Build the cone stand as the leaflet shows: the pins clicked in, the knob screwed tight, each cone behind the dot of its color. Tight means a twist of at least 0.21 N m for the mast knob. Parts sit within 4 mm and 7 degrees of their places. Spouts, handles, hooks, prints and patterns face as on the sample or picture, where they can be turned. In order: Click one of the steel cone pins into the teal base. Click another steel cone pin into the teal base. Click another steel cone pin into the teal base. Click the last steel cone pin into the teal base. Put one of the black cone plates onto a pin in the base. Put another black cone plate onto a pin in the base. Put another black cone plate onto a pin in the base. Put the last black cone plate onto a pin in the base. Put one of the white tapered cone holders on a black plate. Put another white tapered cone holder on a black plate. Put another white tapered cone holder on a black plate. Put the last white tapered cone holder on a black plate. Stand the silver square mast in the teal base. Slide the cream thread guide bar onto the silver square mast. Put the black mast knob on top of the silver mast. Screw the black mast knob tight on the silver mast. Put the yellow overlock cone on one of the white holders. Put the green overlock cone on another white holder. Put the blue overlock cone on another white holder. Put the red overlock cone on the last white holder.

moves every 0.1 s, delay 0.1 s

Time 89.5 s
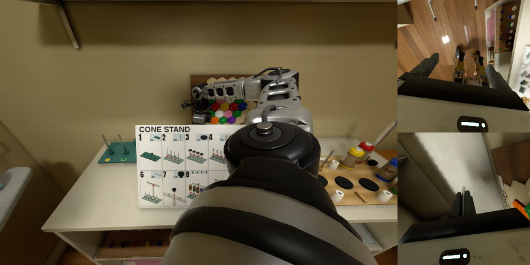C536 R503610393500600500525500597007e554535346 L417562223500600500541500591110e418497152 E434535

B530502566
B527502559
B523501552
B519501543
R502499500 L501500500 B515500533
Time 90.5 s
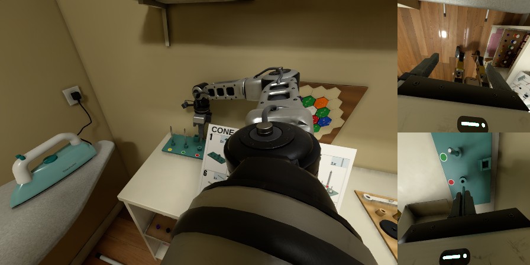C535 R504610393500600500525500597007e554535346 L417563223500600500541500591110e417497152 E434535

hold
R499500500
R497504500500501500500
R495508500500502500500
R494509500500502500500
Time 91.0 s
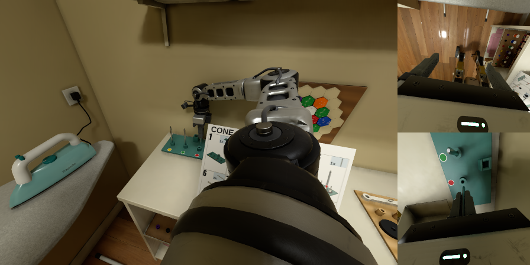C535 R503612393500600500526500597007e553536346 L417563223500600500541500591110e417497152 E434535

R494508501500502500500
hold
hold
hold
hold
hold
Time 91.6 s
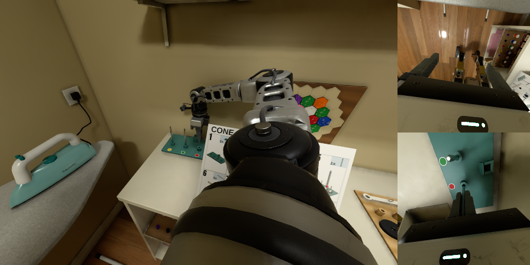C535 R501614394500600500528500596007e551536347 L417563223500600500541500591110e418497152 E434535

R500506500
R501511500
R501513500
R500511500
R499510500
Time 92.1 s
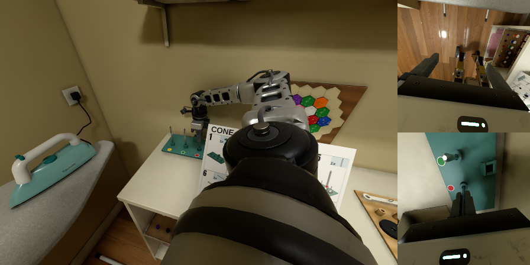C535 R501619394500600500528500596007e550537348 L417563223500600500541500591110e417497152 E434535

R500510500
R500511500
R500511500
R500509500
hold
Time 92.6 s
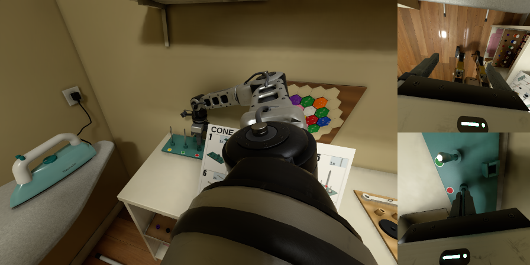C535 R501622394500600500528500596007e549538348 L417563224500600500541500591110e417497153 E434535

hold
R500504500
R500501500500500500517
hold
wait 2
R500498500
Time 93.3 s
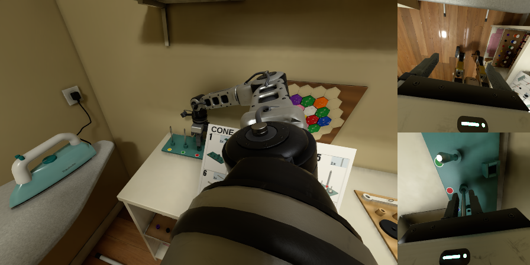C535 R501622393500600500528500596024e549538348 L417563223500600500541500591110e418497152 E434535

R500491500
R500482500
R500471500
R500463500
R502465499
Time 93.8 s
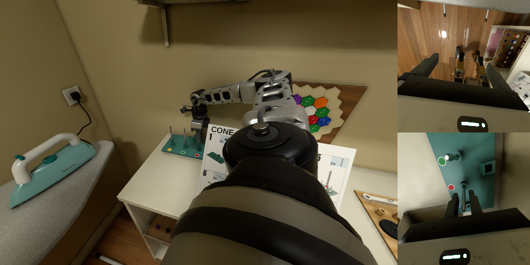C535 R501612394500600500528500596024e553536346 L417563223500600500541500591110e418497152 E434535

R506472499
R514482499500499500500
R523491499
R522498498
R516501499
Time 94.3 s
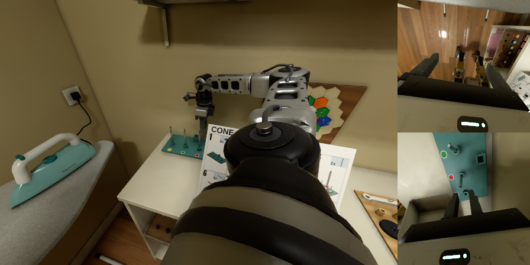C535 R509601393500600501527500596024e560533342 L417563223500600500541500591110e417497152 E434535

R508502499
R503501500
R500500500500499500500
hold
hold
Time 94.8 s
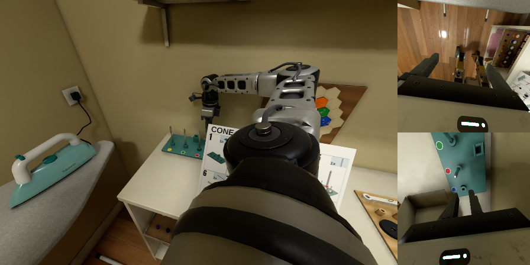C535 R512602393500600500526500596024e561532342 L417563223500600500541500591110e418497152 E434535

B499500499
B496500494
B490500483
B483500471
R503500500 B476501460
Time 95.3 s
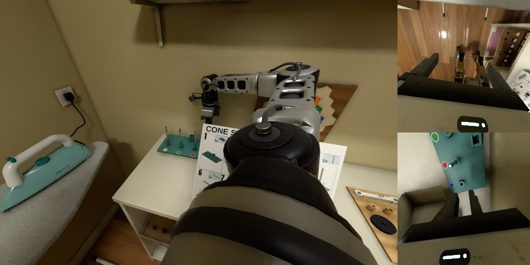C536 R512602393500600500526500596024e562532341 L417563224500600500541500591110e418497152 E434535

B470502450
L501500500 B464502441
B460502434
R502500500500501500500 L501499501 B458503429
Re501504500 B456503426
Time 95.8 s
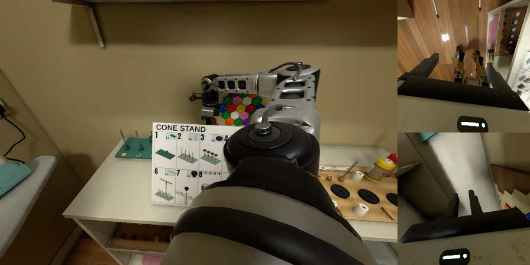C536 R512602393500600500527500596024e561532341 L417563224500600500541500591110e417497152 E434535

B455503425
B455503426
B457503428
B460503432
B464502438
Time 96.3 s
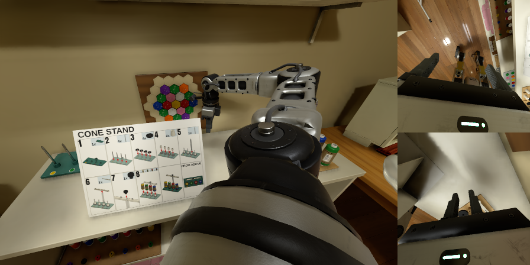C535 R512601393500600500527500596024e556533344 L417562224500600500541500591110e417497151 E434535

B468502446
R499500500 B473501456
L499501499 B480501466
R498500500 B487500478
B494500489
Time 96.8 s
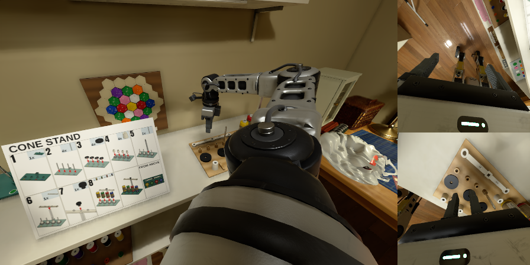C535 R512601393500600500527500596024e561533341 L417562224500600500541500591110e417497152 E434535

R497500500 L499500500
R498500500
R499500500500499500500
hold
hold
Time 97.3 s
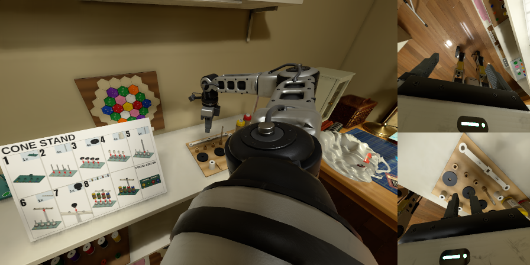C535 R512601393500600500526500596024e561533342 L417562224500600500541500591110e418497152 E434535

hold
R507500505
R515500511500499500500
R522501517500498500500
R527501520500498500500
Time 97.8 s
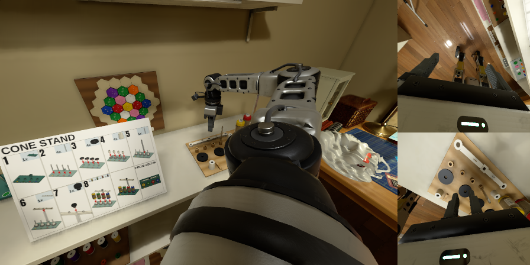C535 R516601396500600500525500597024e562533341 L417562224500600500541500591110e418497152 E434535

R528500521500498500500
R527500521500498500500
R521501516
R514501511500499499500
R507500505
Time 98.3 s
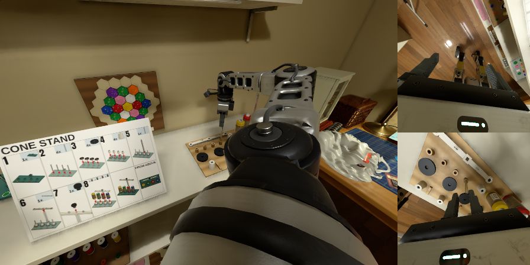C535 R530602406500600500522500598024e560533342 L417562224500600500541500591110e418497152 E434535

hold
hold
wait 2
R500507500
R500515500
R499521501
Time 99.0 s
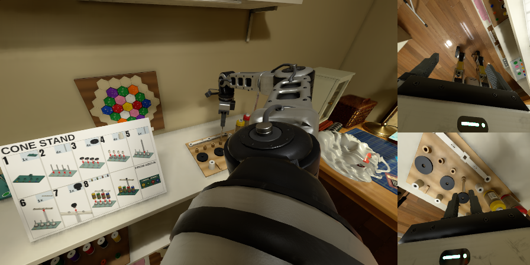C535 R531603407500600500522500598024e560533343 L417562224500600500541500591110e418497152 E434535

R500525501
R500527500
R500527500
R500523500
R500519500
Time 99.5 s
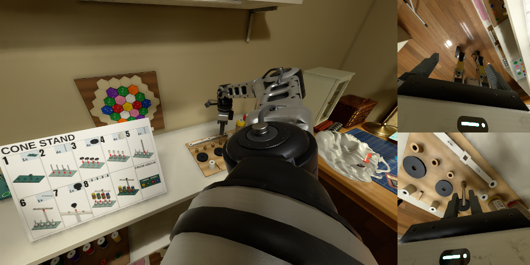C535 R531618407501600500522500598024e555536345 L417562224500600500541500591110e418497152 E434535

R500514500
R500509500
R500504500
hold
hold
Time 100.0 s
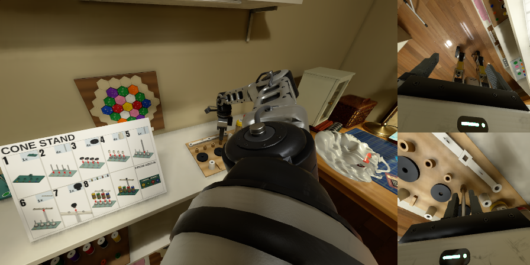C535 R531623407500600500522500598024e553537346 L417562224500600500541500591110e418497152 E434535

R500500500500500500476
hold
hold
hold
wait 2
R500493500
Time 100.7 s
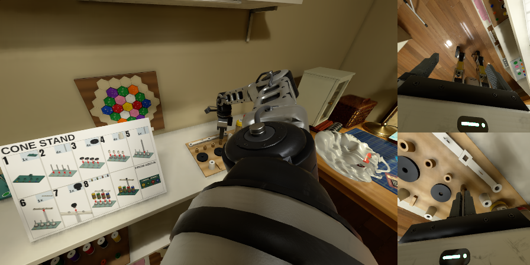C535 R531623407500600500522500598007e553537346 L417562224500600500541500591110e418497152 E434535

R500485499
R500478498
R497475495
R492479484500502500500e518495491
R487485474500503500500
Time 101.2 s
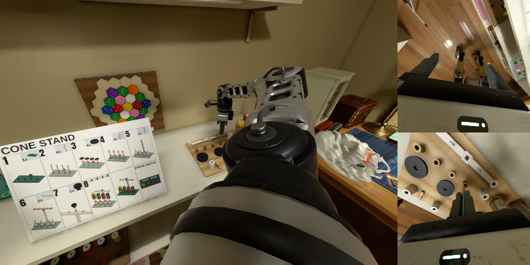C535 R530614405501600500522500598007e557534344 L417562224500600500541500591110e418497152 E434535

R485491470500503500500
R486496472499503500500
R489498479
R493499486500501500500
R497500492500501500500
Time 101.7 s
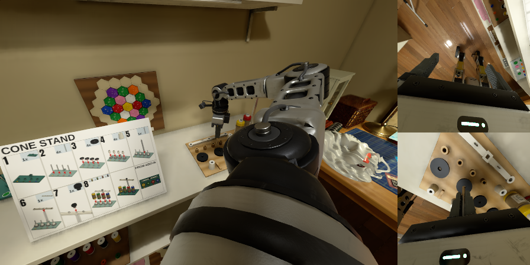C535 R523610391501600500527499596007e566531338 L417562224500600500541500591110e418497152 E434535

hold
hold
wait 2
B501500501
B504500506
B510500517
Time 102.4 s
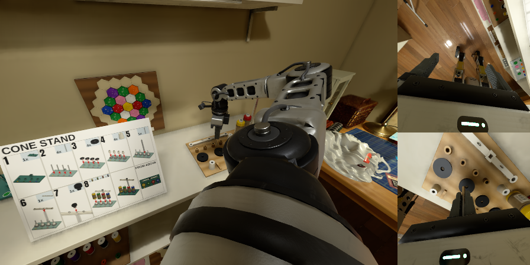C535 R522610390500600500527500596007e566530338 L417562224500600500541500591110e417497152 E434535

B518500530
R497500500 B525501541
B530502551
L499500499 B535502560
R499499500 B540502566
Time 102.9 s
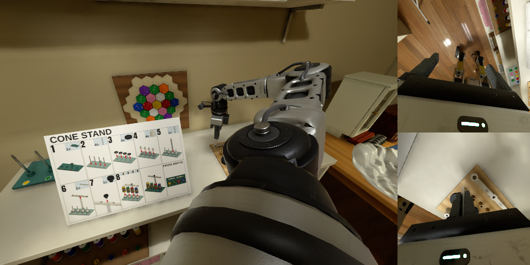C535 R522610390500600500527500596007e566531338 L417562223500600500541500591110e417497152 E434535

B543503571
L499501500 B544503574
B544503575
B543503574
B541503570
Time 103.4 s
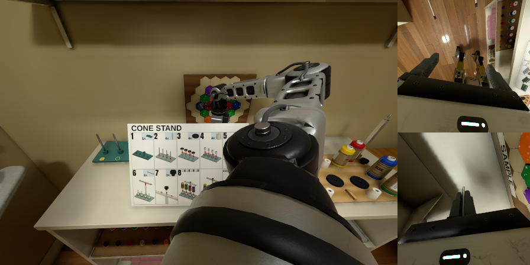C536 R522610390501600500527500596007e566531338 L417562223500600500541500591110e418497152 E434535

B539503565
B535502558
B529501549
R502500500 B522501539
R502500500500500501500 B516501528
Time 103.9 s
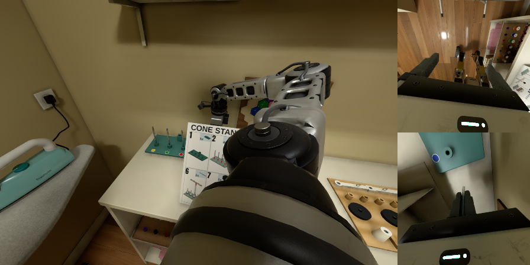C536 R522610390501600500527500596007e566531338 L417562223500600500541500591110e418497152 E434535

R502499499 B509500516
R502499500 L501500501
hold
hold
hold
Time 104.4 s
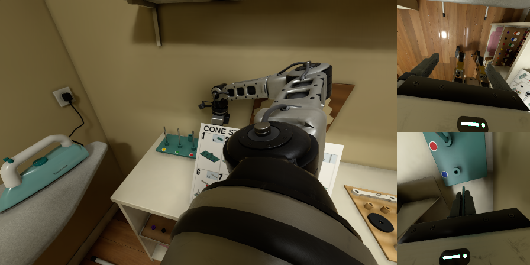C535 R522610390500600500528500596007e566530338 L417562224500600500541500591110e417497152 E434535

L499500500
hold
hold
hold
R494502500500502500500
R488505499500504500500
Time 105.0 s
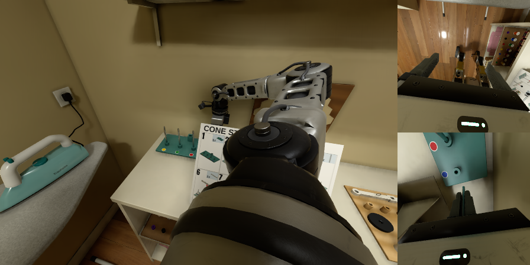C535 R521610390500600500529500596007e565531339 L417562224500600500541500591110e417497152 E434535

R482507499500505499500
R479508499500506500500
R483506500500505500500
R489504500500503500500
R494502500
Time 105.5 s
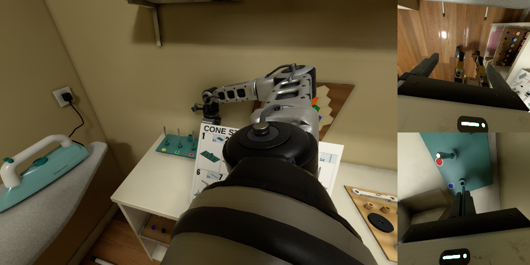C535 R513614390501600500537500593007e560533342 L417562224500600500541500591110e418497152 E434535

hold
hold
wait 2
R500506499
R500512499
R500513500
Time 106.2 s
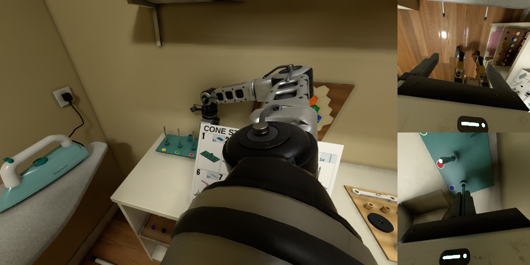C535 R512616390500600500537500593007e559533343 L417562224500600500541500591110e417497152 E434535

R499511500
R499510500
R500510500
R499511500
R499511500
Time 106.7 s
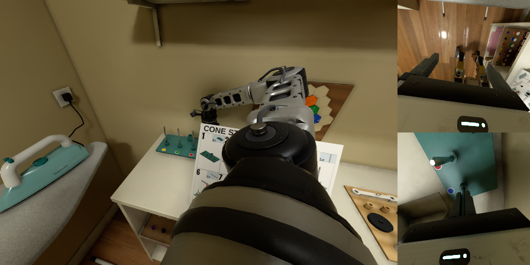C535 R512621390501600500537500593007e557534344 L417562224500600500541500591110e417497152 E434535

R499509500500500500500
hold
hold
R500504500
R500501500500500500517
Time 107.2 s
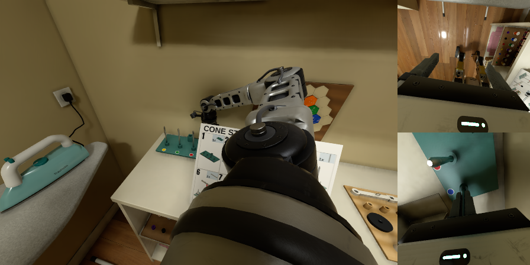C535 R512622390501600500537500593007e557534345 L417563224500600500541500591110e417497153 E434535

hold
hold
R500499499
R500497500
R500490500
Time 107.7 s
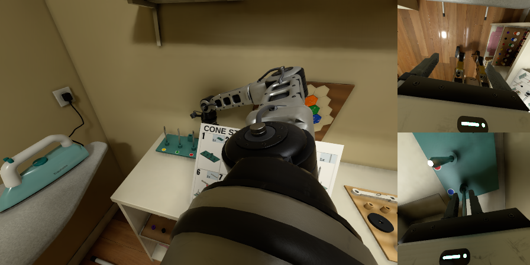C535 R512622389501600500537500593024e557534344 L417562224500600500541500591110e418497152 E434535

R500480500
R500467500500501500500
R501459500500502501500
R504463498500507502500e516495489
R508471496501513503540e517497488
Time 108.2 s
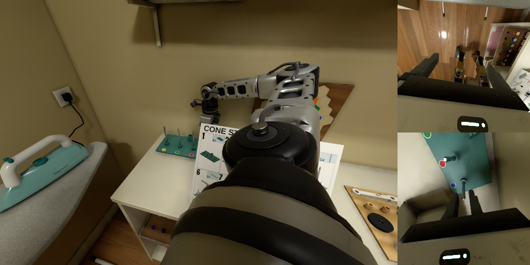C535 R512606389500600500540500592024e561531341 L417562224500600500541500591110e418497152 E434535

R509477496502516504540
R510481496502517504534
R510483496503518504500
R510483497503518503500
R510482496503517503500
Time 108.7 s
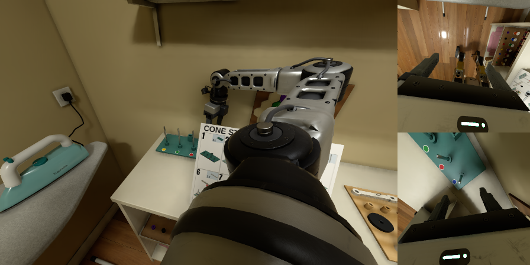C535 R518594387493600506567500574072e571529334 L417562224500600500541500591110e418497152 E434535

R510482496503517503500
R510483497504517503500e513498486
R510483497504517503500e512499486
R510484497503515502500e510496487
R509486497503513501500e508496489
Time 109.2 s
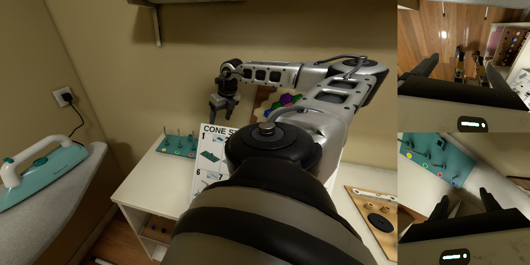C535 R523584385491598516588500548072e578526326 L417562224500600500541500591110e417497152 E434535

R507490498502510501500e506498492
R504494499501507501500
R502497500
hold
hold
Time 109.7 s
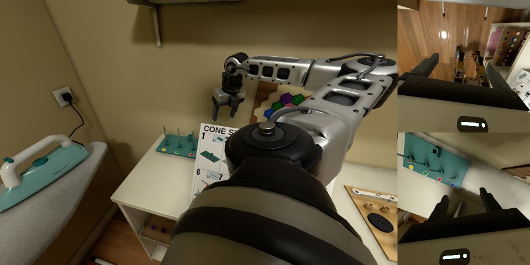C535 R526580384492598520593500536072e581525322 L417562224500600500541500591110e418497152 E434535

B499500499
B496500493
B489500482
B482501468
R503499500 L502499500 B475501456
B468501445
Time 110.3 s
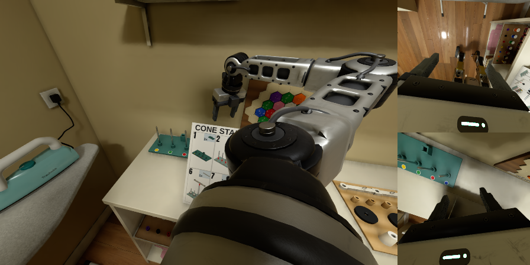C536 R526580384493598519593500536072e585525320 L417562224500600500541500591110e418497153 E434535

R502500499 L501500501 B463502437
B461503432
R501500499501501500500 B459503428
B458503427
R500500500500500500500 B459503428
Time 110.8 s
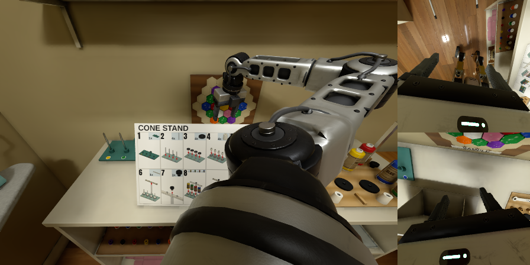C535 R527580384493598520594500535072e586525318 L417562224500600500541500591110e418497154 E434535

B462502433
B466502439
B470502448
B476501458
R499499500 L499500499 B483500470
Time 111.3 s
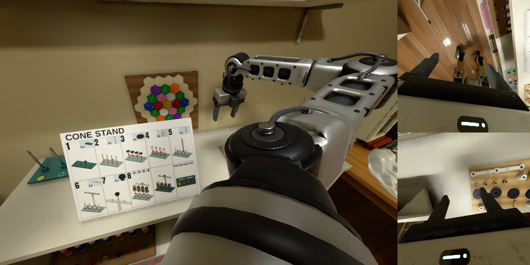C536 R527580384492598520593500536072e581525322 L417562224500600500541500591110e417497153 E434535

R498500501 B491500483
R496500500
R497500500
hold
hold
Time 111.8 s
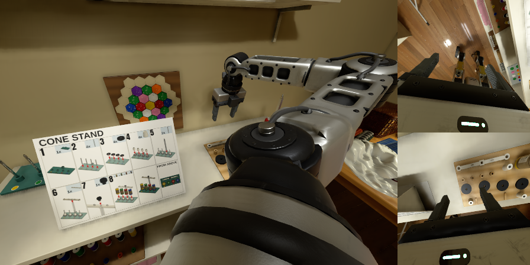C535 R526580385493598520593500536072e581525322 L417562224500600500541500591110e418497152 E434535

L501500499
L500500499
hold
hold
R500505499501503500500
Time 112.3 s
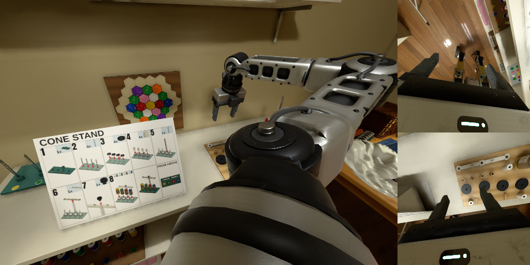C535 R526580385493598520593500536072e581525322 L417562224500600500541500591110e417497152 E434535

R500512498502506501500
R501519497503510501500
R502525496503514501500
R502529495504516501500
R501530495505517501500
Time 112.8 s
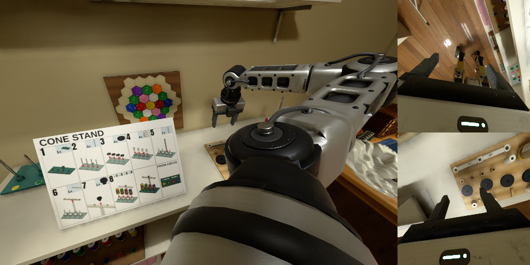C535 R527590383495597526598500518072e582524321 L417562224500600500541500591110e417497152 E434535

R501530495505517500500e498504504
R501530495504516500500
R502530495504516500500
R502530495505517500500
R502530495505517499500
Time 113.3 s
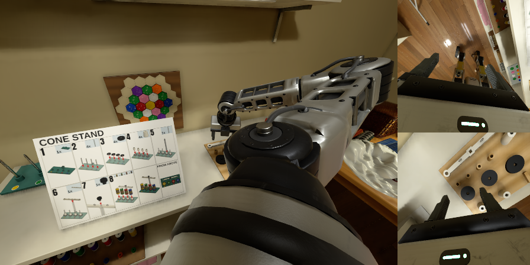C535 R528608380506593535599500483072e579526325 L417562224500600500541500591110e417497152 E434535

R502530494504517499500
R502529495504515499500
R502527496503513499500
R501522497502509499500
R501516498501504500500e493507507
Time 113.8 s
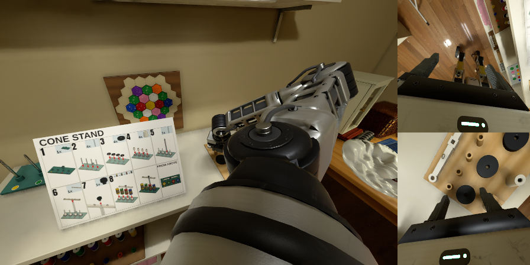C535 R529624378518591538591500458072e572530333 L417562224500600500541500591110e418497152 E434535

R501509499e498505502
hold
hold
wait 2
R499505500
R499511500
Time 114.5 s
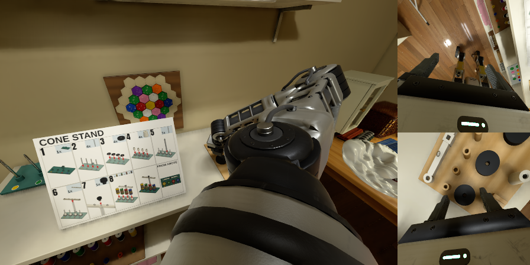C535 R529626377517591538591500458072e571531334 L417562224500600500541500591110e417497152 E434535

R499513500
R500512500
R500510500
R500508500500501500500
hold
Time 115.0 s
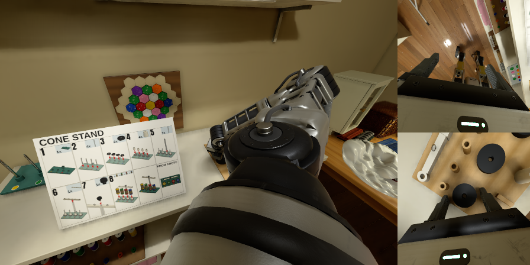C535 R528632377517591538591500458072e568533337 L417562224500600500541500591110e418497152 E434535

R500501500
hold
R500500500500500500460
R500500500500500500460
R500500500500500500460
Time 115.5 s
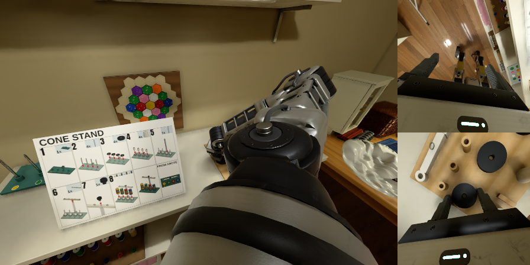C535 R528633377518591538590500457056e567533338 L417562224500600500541500591110e418497152 E434535

R500500500500500500490
R500500500500500500490
R500500500500500500490
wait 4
R502490500
R507480500500502500500
R520474499500507500500
R533472499500512500500
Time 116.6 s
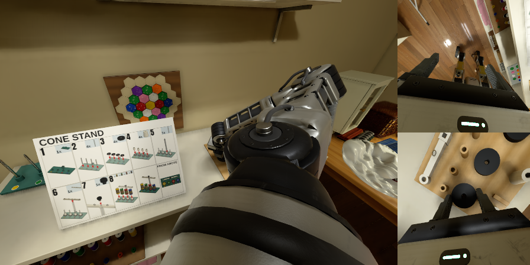C535 R533626377520591537588500453056e572530333 L417562224500600500541500591110e418497152 E434535

R541473498500514500500e525491471
R544476498500515499500
R545477498500516500500
R545476498500516500500
R545476498500515500500
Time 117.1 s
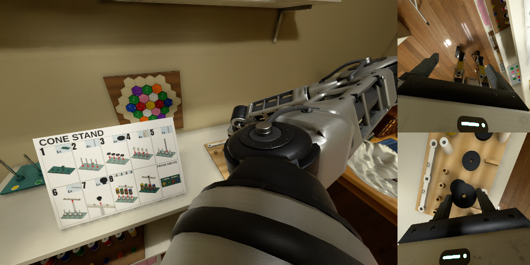C535 R557612376529591530571500429056e584523317 L417562224500600500541500591110e418497152 E434535

R545476498500515500500e511492476
R545476498500516499500e510493477
R544477498500516499500
R541479498500514500500
R536481498500513500500
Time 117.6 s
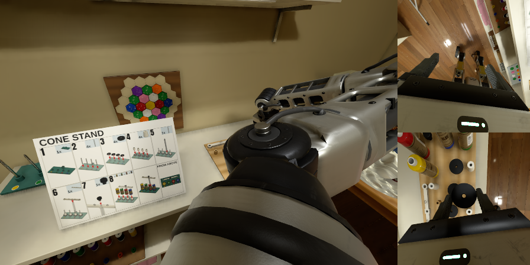C535 R581599375537591520547500412056e589519305 L417562224500600500541500591110e418497152 E434535

R527485499500510500500
R517491500500506500500
R509496500500503499500
hold
hold
